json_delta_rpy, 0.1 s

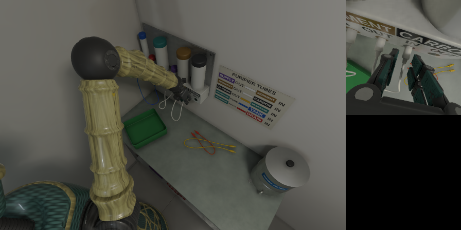R 716 -512 330, 28 -27 -92, -70 -72 0, 30. Base. Camera 18 -454 1174, 57 3 -82, -5 -100 -7

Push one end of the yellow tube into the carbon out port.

{"arm": {"position": {"x": -5.9, "y": 5.3, "z": 12.1}}}
